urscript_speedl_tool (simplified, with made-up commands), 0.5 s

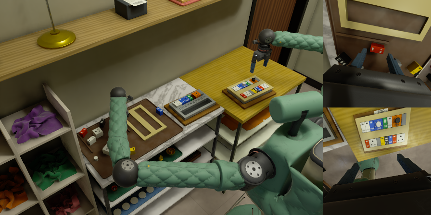R 593 1024 1515, 0 100 0, 81 0 58, 110. L -233 1215 1230, 0 100 0, 59 0 -81, 59. Base. Camera 2130, 0 67 75, 100 0 0

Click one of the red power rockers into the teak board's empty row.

right: speedl(in_tool([0.000, 0.001, 0.000, 0.00, 0.00, 0.00]), a=5)
right: rq_move(0)
left: speedl(in_tool([0.001, 0.000, 0.042, 0.01, -0.01, -0.02]), a=5)
left: rq_move(119)
set_base([0.000, 0.000, 0.000])
